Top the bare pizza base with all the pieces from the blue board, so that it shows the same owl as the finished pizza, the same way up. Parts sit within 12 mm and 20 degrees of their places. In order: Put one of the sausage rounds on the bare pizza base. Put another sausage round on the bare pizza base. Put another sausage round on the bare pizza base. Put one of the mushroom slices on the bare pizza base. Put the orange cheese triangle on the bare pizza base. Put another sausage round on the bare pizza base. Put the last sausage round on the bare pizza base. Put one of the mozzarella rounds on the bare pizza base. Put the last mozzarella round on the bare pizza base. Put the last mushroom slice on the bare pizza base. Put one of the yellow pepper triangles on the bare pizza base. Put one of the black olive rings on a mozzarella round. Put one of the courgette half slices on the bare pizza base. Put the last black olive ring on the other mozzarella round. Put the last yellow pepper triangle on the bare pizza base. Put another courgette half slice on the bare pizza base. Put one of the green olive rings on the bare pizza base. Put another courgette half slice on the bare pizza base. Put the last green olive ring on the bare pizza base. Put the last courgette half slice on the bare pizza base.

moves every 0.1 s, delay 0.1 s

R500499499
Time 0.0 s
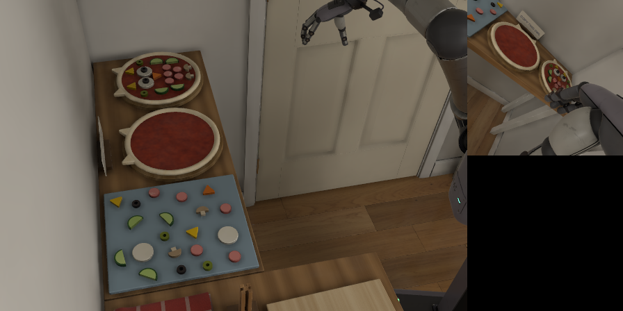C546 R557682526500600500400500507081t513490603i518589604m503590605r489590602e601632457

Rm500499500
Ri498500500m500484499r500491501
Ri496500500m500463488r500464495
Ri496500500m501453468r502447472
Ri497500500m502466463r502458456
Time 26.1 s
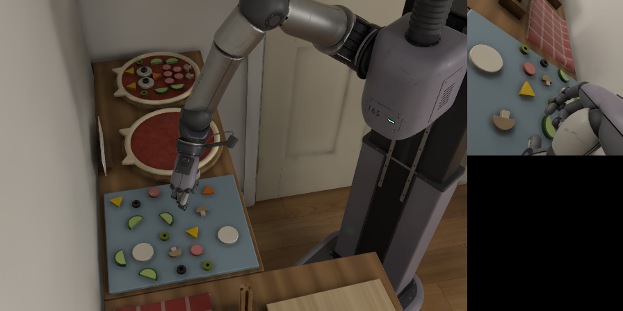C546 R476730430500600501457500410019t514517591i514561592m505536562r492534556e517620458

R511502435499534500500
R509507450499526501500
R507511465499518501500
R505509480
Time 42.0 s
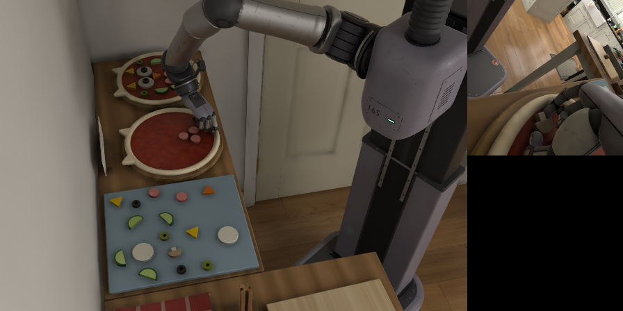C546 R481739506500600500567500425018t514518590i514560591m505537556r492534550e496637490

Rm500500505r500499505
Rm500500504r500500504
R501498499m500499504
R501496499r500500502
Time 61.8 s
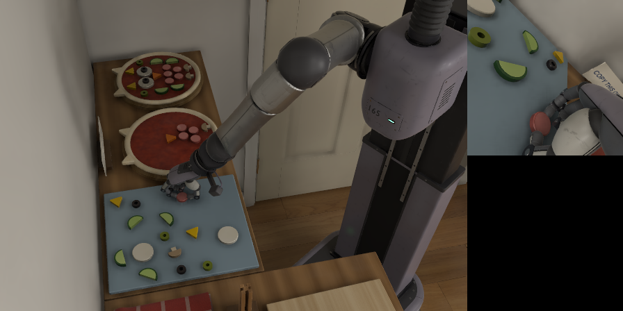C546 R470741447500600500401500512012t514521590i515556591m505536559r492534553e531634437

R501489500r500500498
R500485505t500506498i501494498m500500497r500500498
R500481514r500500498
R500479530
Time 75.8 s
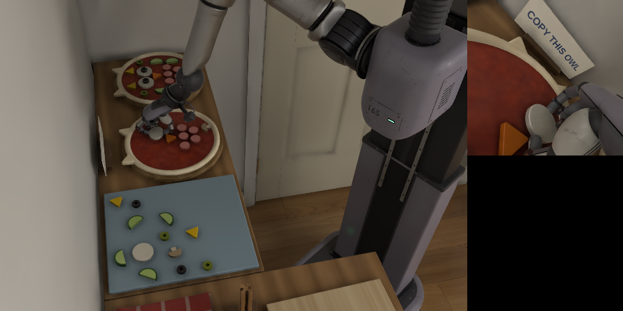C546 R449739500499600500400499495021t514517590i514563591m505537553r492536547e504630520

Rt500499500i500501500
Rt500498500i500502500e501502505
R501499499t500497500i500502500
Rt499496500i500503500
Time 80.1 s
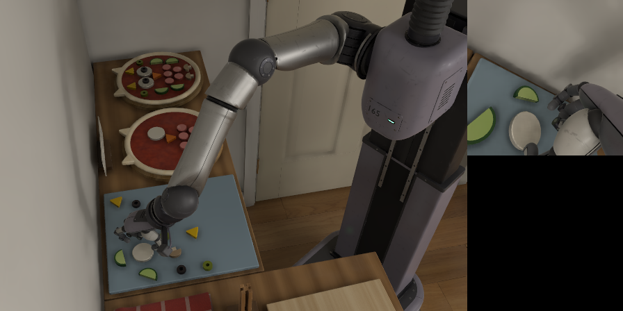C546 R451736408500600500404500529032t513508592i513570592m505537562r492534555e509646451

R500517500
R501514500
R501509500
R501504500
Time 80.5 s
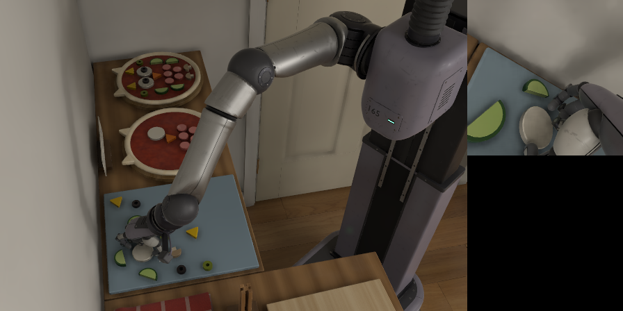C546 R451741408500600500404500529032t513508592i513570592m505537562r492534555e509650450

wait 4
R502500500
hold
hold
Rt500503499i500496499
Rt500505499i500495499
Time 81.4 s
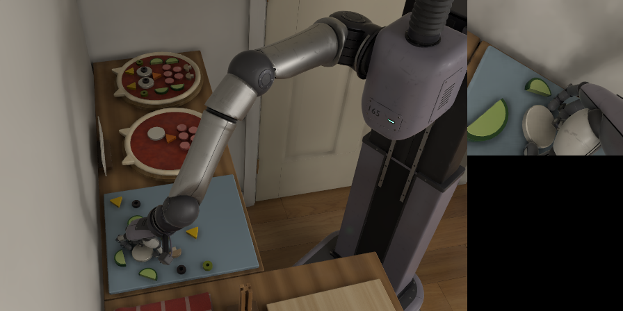C546 R451741408500600500404500529031t513509591i513570592m505537562r492534555e509650450

hold
R501500500t501505500i500499500
Rt500503500i500498500
Rt501505499i501495499m500500498r500500498
Rt500505499i501493499m500500497
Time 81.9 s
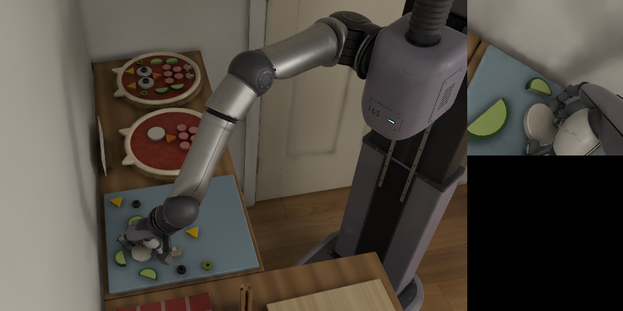C546 R451741408500600500404500529026t513513591i513567591m505537561r492534554e509651450

R501497500r500500497
R501495500t500505499m500500497
R501490500r500500498
R501487502t501506499i501494499m500500497r500500498
R502482512
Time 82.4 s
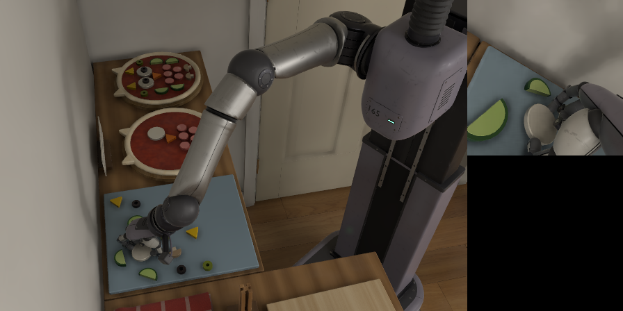C546 R451740408500600500404500529024t513514590i513565591m505537558r492534552e509649451

R502480525m500500497r500500498e500468511
R502478546
R502479564t500506499m500500498r500500498
R503484578
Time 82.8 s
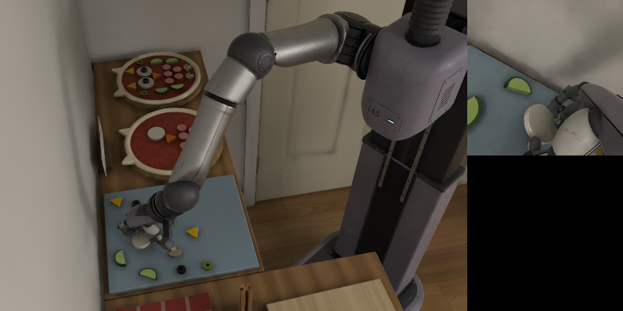C546 R451733421500600499404500529022t513515590i514564591m505537554r492534549e508636457

R503490585501501500500
R504495587i501494498m500501499r500501499
R504498587
R504499587
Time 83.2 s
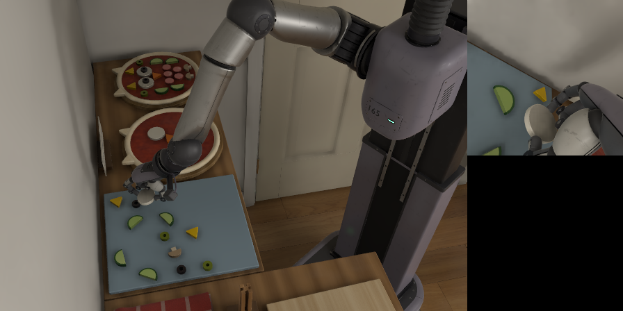C546 R451730446499600500404499529022t513516590i514563591m505537553r492534548e508624468

R504500586
R504500580t501505499i500495499r500501499
R503502570
R503507552
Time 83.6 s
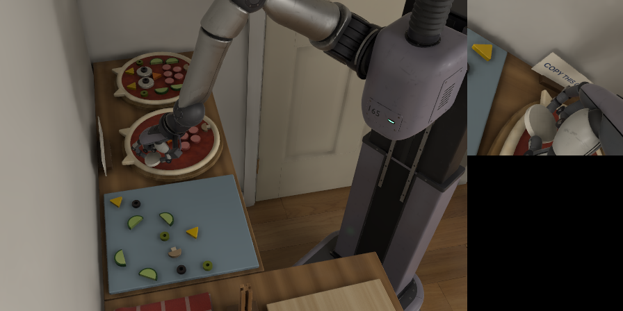C546 R452731477500600500404500530021t513516590i514563591m505538553r492536547e505620485

R503511535
R502513519
R501513509
R500513502
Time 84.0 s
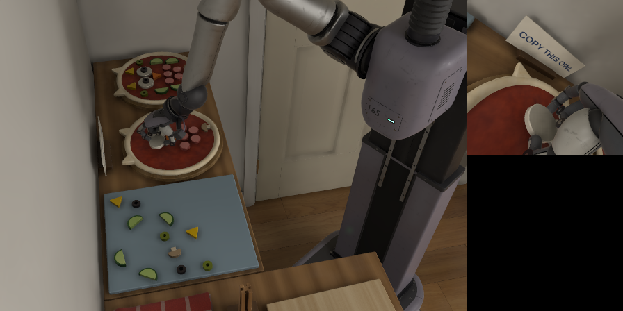C546 R452735487500600500404500529021t514517590i514563591m505538553r492536547e502623494

R500512500
R500509499
R501506499
hold
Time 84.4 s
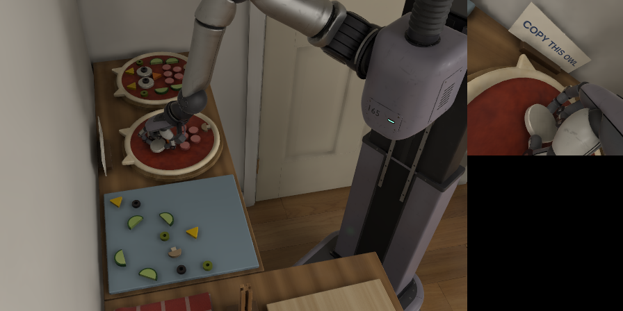C546 R452738487500600500404500529021t514517590i514563591m505538553r492536547e501626494

hold
hold
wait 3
R500499499t500505500i501494499
hold
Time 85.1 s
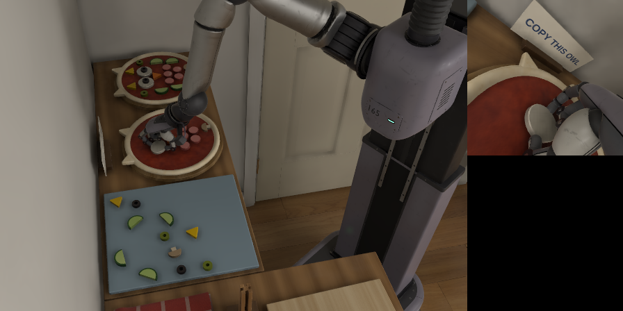C546 R452739487500600500404500529021t514517590i514563591m505538553r492536547e500626494

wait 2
Rt500504499i500496499
Rt500502500i500499500
Rt500499500i500501500
Rt500498500i500502500
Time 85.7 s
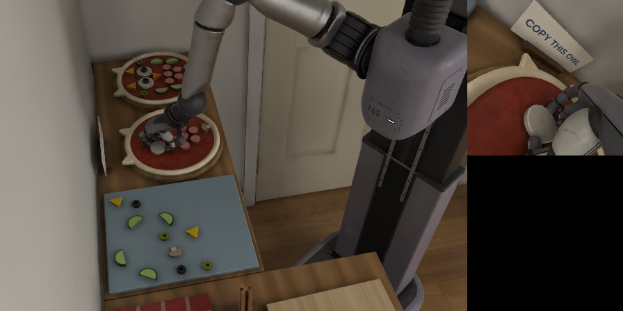C546 R452739487500600500404500529022t513516591i514563591m505538553r492536547e500626494

Rt500496500i500503500
Rt499496500i500504500
Rt499494501i499505501m500499504r500499504
Rm500499506
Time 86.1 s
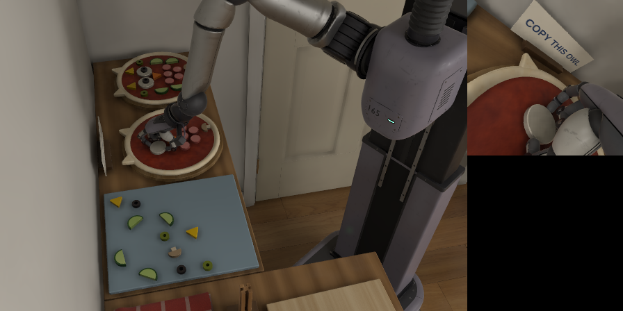C546 R452739487500600500404500529029t513511591i513568592m505537554r492535548e500626494

Rt500498500m500499506r500500505
Rt500499500i500501500m500500505r500499505
R501499500
R501497500m500500502
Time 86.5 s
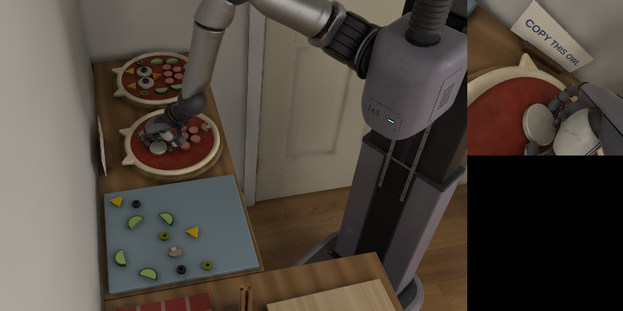C546 R452739487500600500404500529032t512509592i513570592m505536561r492534554e500626494

R501494500r500500501
R501489499m500500501
R502486498
R504482488500499500500
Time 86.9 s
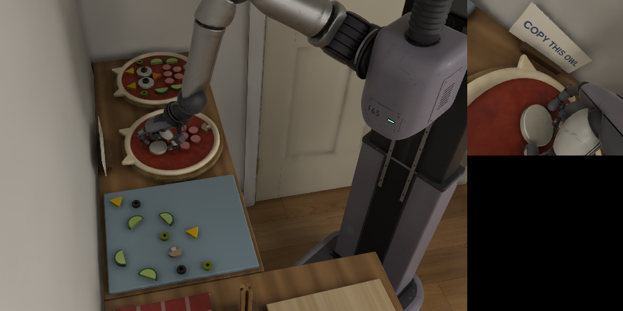C546 R452736487500600500404500529032t512508592i513570592m505536562r492534555e502624494

R506481475500498500500e510485484
R511484454500496500500
R514488436500495500500
R517494422500495500500
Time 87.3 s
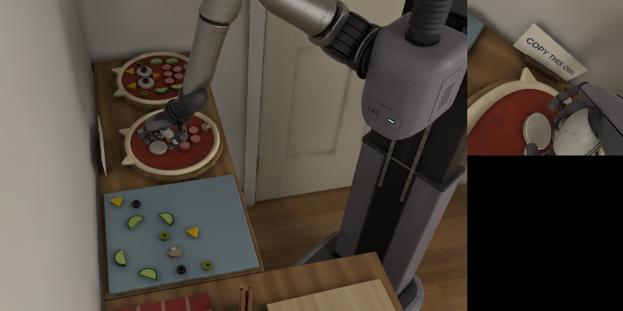C546 R455731474500600500403500526032t512508592i513570592m505537562r492534555e505620485

R519497415500494500500
R520499413500494500500
R520499413500493500500e518509450
R520500414500494500500e515513458
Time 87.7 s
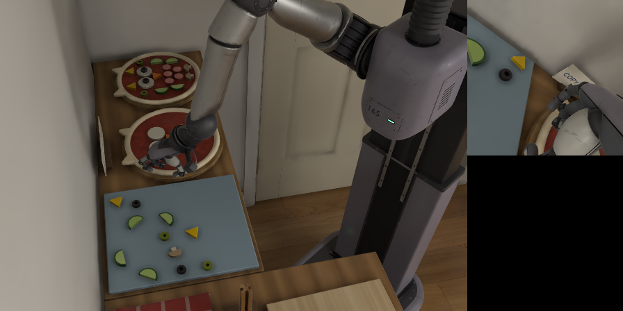C546 R461730445499600500402499519032t512508592i513570592m505537562r492534555e512621465

R520500415500494500500
R519501421499494500500
R517502431499495500500
R513506447499496500500
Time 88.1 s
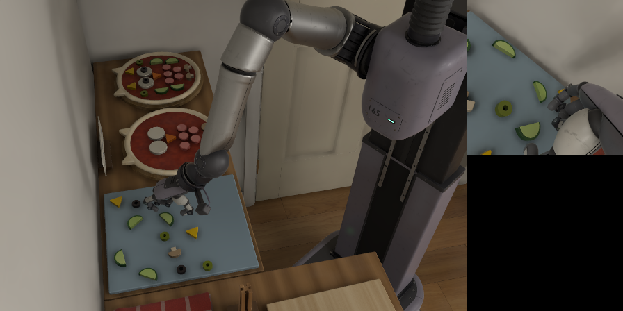C546 R467731418499600500401499513032t512508592i513570592m505537562r492534555e515627454

R509510464
R505509480
R503505491500499500500
hold
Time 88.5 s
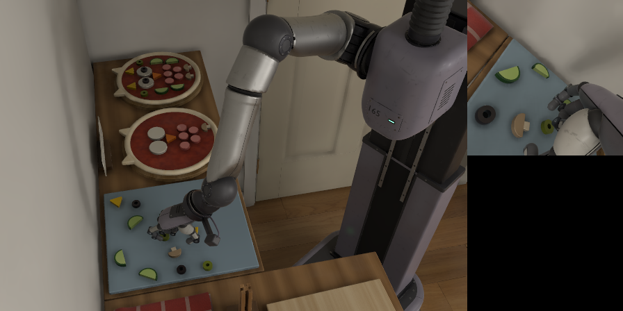C546 R469734409500600500401500511032t512508592i513570592m505537562r492534555e516632450

hold
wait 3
R500499501
hold
hold
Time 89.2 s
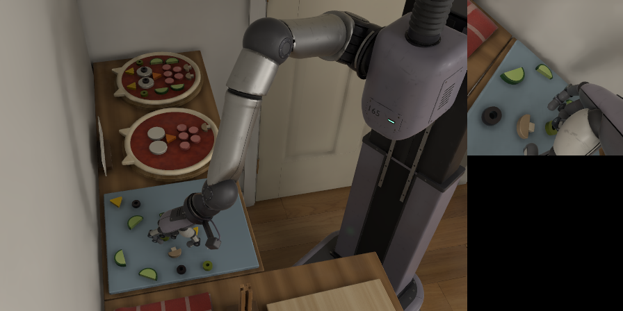C546 R469734409500600500401500510032t512508592i513570592m505537562r492534555e516632450

hold
R501500501t500504499i500496499
R501502501t501510499i501492499
R500504501t500502500i500498500m500500499
R500505500t500501500i500498500m499500500
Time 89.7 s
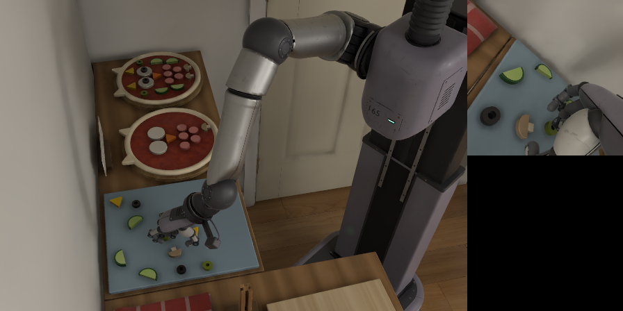C546 R469735409500600500401500510024t513514591i513565592m505537562r492534555e515633450

R501505500t501502500i501495500m500500501
R501505500t501504499i501495500m500500501
R501504500i501496500
R501505500t500502500i500498500
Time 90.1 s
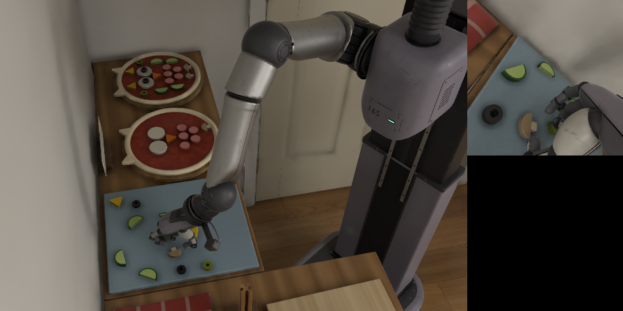C546 R469736409500600500401500510020t514516591i514561592m505536563r492534555e515634449

R501508500t500502500
R501511500t501500500
R501511500t500501499i500497499m500500499
R501508500t500501500i500500499
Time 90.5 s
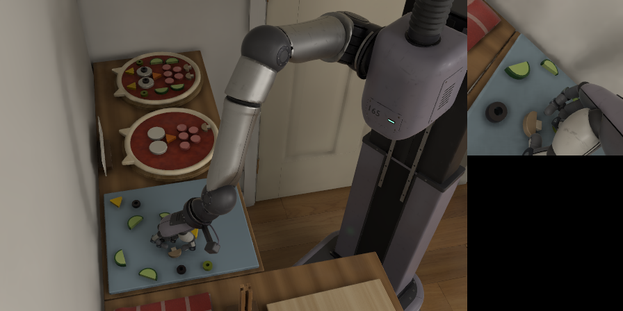C546 R469739409500600500401500510018t514518591i514559592m505536563r492534555e515637448

R501504500i500501500
hold
hold
hold
